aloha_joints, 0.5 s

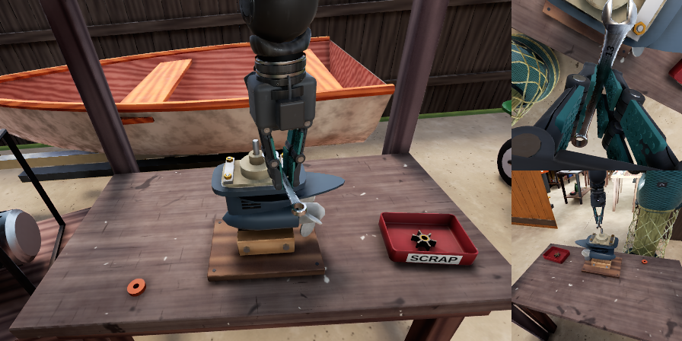R joints 147 25 9 124 -50 -35 14, 604 -281 297, 0 0 -100, 40 -92 0, 13. Torso joints 704. Base. Camera 236 -330 553, 80 20 -56, 20 -98 -7
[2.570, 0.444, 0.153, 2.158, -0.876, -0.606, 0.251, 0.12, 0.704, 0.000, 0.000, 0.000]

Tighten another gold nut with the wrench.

[2.503, 0.399, 0.228, 2.198, -0.964, -0.558, 0.161, 0.00, 0.703, 0.000, 0.000, 0.000]
